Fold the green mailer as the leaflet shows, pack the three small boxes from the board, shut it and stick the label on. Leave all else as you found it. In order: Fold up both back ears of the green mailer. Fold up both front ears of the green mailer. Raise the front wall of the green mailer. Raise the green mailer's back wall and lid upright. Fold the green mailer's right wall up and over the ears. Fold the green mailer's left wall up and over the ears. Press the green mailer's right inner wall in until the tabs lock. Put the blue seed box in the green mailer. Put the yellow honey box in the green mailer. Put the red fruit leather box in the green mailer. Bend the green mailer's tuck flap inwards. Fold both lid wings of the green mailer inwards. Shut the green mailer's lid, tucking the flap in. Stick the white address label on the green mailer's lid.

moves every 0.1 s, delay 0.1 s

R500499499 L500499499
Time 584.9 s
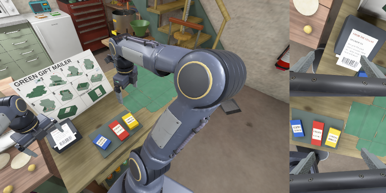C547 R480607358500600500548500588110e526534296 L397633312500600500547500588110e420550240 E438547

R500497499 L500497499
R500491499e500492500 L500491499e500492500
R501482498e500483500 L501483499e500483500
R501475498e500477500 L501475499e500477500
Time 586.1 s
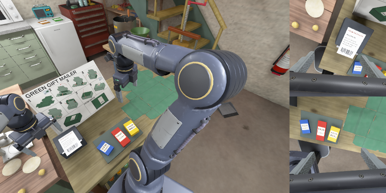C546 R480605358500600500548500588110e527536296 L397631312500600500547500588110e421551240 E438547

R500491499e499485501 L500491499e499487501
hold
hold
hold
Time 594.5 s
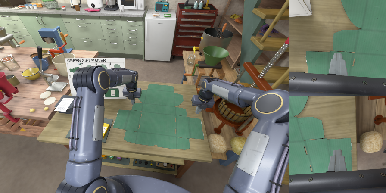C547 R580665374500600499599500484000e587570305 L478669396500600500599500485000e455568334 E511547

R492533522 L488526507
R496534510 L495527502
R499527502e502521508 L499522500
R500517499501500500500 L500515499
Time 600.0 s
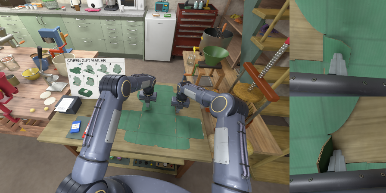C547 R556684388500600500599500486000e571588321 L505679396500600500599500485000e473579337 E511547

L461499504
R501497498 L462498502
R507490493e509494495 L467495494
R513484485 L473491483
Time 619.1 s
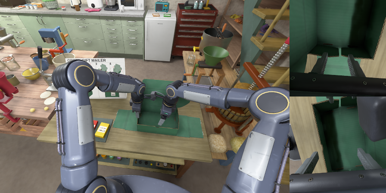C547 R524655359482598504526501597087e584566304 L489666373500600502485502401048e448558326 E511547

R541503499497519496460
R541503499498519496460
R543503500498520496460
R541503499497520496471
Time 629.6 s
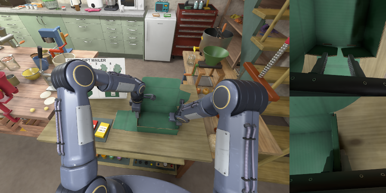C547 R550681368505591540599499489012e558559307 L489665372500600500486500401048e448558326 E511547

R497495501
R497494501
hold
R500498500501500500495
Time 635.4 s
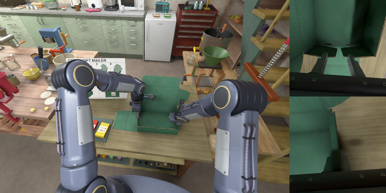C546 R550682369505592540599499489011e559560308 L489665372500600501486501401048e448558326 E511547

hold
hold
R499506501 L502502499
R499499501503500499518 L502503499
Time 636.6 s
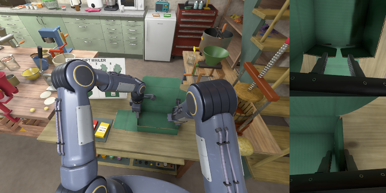C547 R550678369517587546599485492029e538558304 L489665372500600501485500401047e448558326 E511547

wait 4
R501500499
hold
hold
R501500499
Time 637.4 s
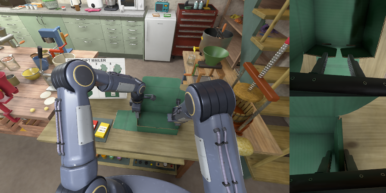C547 R550678369517587546599485492029e537558304 L489665372500600501485501401047e448557326 E511547

hold
R501500499500500500486
R501501499 L500503499
R501501499500501500500 L500504499
R501502499
R501502499500501500500
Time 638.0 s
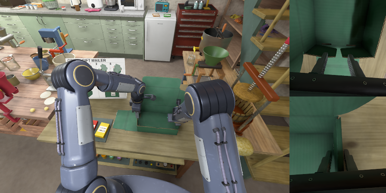C546 R551678369517587546599485491024e537558304 L489665372500600501485501401047e448558326 E511547

R500503499500501500500
R501504499
R501506499
R501509499
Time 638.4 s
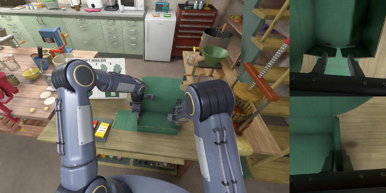C546 R551678369517587546599486490017e537558305 L489665372500600501485501401047e448558326 E511547

R501511499
R501512499
R501514498
R501516499
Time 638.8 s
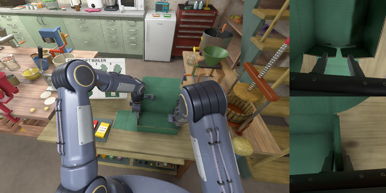C546 R551680369516587546599487490018e534560306 L489665372500600501485501401047e448558326 E511547

R501518499
R501520499
hold
R494519500501500500507
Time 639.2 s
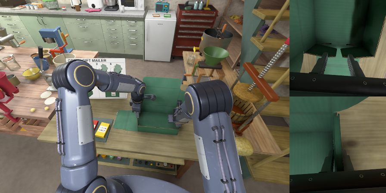C546 R554681369517588545598486490019e539560307 L489665372500600501485501401048e449558327 E511547

R490519501
R491519500501500499500
R491519500
hold
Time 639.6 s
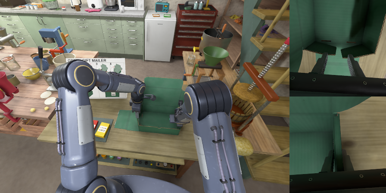C546 R554681369517588545598486490018e538560307 L489665372500600501486501401047e449558327 E511547

hold
hold
L501499499499499500513
L502495499
L503493499500498500500
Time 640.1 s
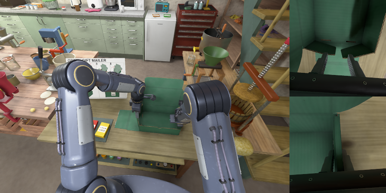C546 R554681369517588545598486490018e537560306 L489665372500600500486500401048e448558327 E511547

L505492500
L506495499500499500500
R489519500501500500510 L508498499
R489519500501500500504 L506503499
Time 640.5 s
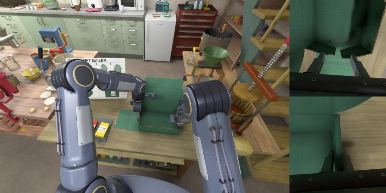C546 R554681369517588545598486490018e537560306 L491663372500600500488500401061e449557326 E511547

L503506500
L501508500
L501507500500500500493
L500505499
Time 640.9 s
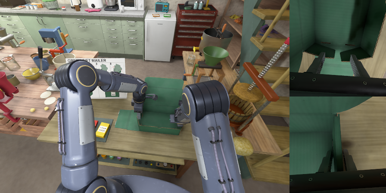C546 R555680369519587545598485489022e536560306 L492665372500600500488500401060e450558327 E511547

L500505498
L500505498
hold
hold
R489515500501500501503 L501503499
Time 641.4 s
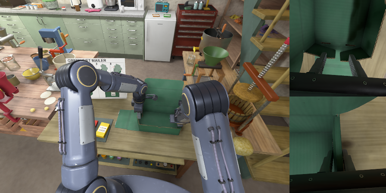C546 R555680369519587545598484489023e536560307 L492666372500600500488500401053e450558327 E511547

R491511500 L503503498
R494507500 L504503498
R497503500 L505504498
R501499500501500500500 L505504498
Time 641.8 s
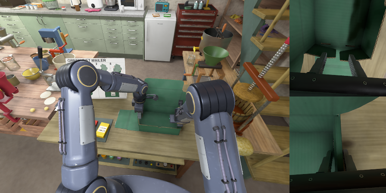C546 R554680368517588545599486490025e538560306 L492665372500600500488500401052e450558327 E511547

R503495501 L505504498
R503495502 L505504498
L504504497
R498501501
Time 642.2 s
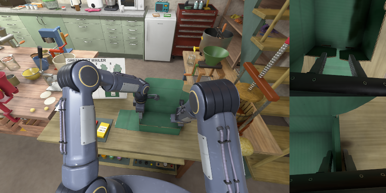C547 R555679368517588545598486490026e540558305 L494665371500600501488501401053e451558327 E511547

R497506500
R495509500 L501504498
R495510500
R493513500
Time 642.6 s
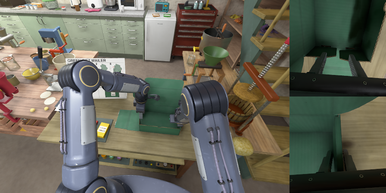C546 R554680369518587545598485491026e535560306 L494665372500600501488501401053e451558327 E511547

R492516500
R490519501
R489522501
hold
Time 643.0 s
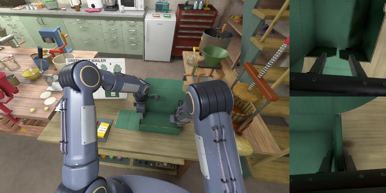C546 R555681369518588545598484491026e539560307 L495666372500600501488501401053e452559328 E511547

hold
R485523501
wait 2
R486521501501500502490 L494490500499495500460
R488519501 L487478501499490500460
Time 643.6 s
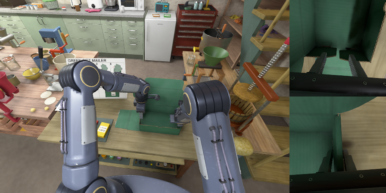C546 R555681369519587545598484490026e537561307 L495665372500600501488501401053e452559328 E511547

R489517500 L482479504500486500460
R491515500 L481491503500483500500
R492513500 L481498503500480501460
R494511500 L481499502500480501466
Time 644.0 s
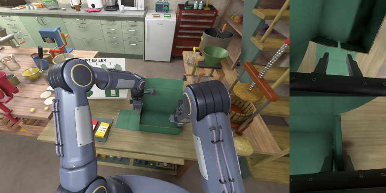C546 R555680369518587545598485490019e537560306 L488659373500600500506500400034e448555324 E511547

R495511500 L481499502500480500500
L481500502500480500500
L480500502500480500500
L482500502500481500500
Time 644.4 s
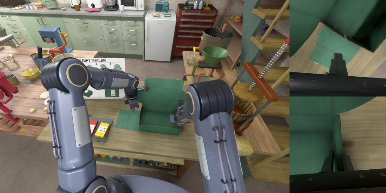C546 R554680368518588545598485490018e539560306 L480659374500600500534500406000e446553321 E511547

L481501503500481500500
L481503503500481500500
L481504502500480500500
L481505501500480501500
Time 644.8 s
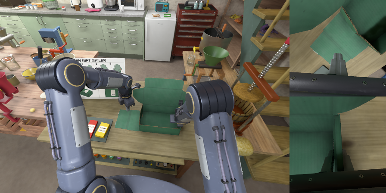C546 R554680368518588544598485490018e539560306 L472660375500600500559500419000e444553321 E511547

L481507502500480501500
L482509502500481500500
L481512502501481500500
L481513501501481500500
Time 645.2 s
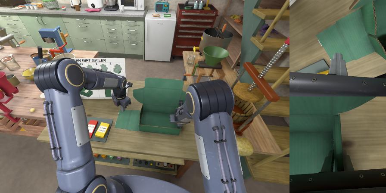C546 R554680368518588544598485490018e539560306 L464663376500600499579500439000e443553321 E511547

L482515501500481500500
L481517501500480500500
L481519501500480500500
L482520501500481500500
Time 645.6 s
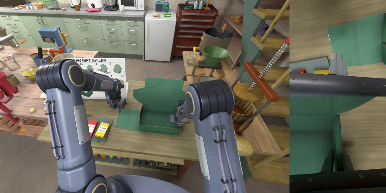C546 R554680368518588544598485490018e539560306 L456669377500600500593500463000e442556323 E511547

L485523501500484500500
L488525501500488501500
L493517500500493501500
L498506500
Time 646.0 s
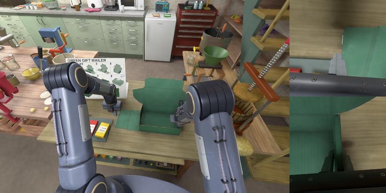C547 R555680368518588544598485490018e539560306 L449679378500600499599500486000e442561328 E511547

hold
hold
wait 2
L502499499
L503499499
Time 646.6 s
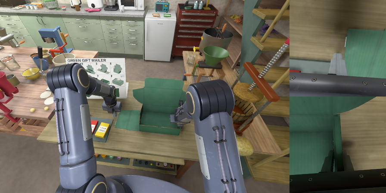C546 R555680368518588544598485490018e539560306 L449681378500600499599500488000e442562329 E511547

hold
hold
hold
L501506501501500500500
L503512502501500499500
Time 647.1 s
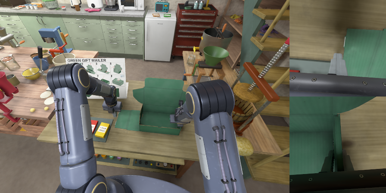C546 R555680368518588544598485490018e539560306 L449681378500600499599500488000e442562329 E511547

L505511501
L507504500
hold
hold
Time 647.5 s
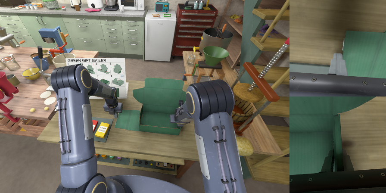C546 R555681368518588544598486490018e539560306 L451684379500600500599500488000e443564331 E511547

L503495499
L504489499
L504483499
L507480499
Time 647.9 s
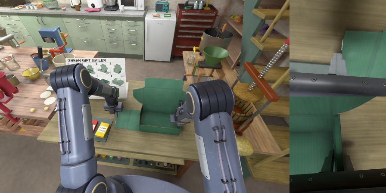C546 R555680368517588544598486490018e539560306 L451682379500600500599500488000e443563330 E511547

L510478498500500496500
L514477498499500492500
L519481497499500487500
L524485497498500484500
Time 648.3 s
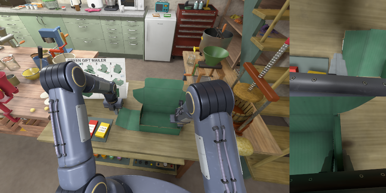C546 R555680368517588545598486490018e539560306 L454673379506600499599494488000e441559326 E511547

L528491496498501481500
L532498495498501481500
L530502495498500482500
L526503496498500483500
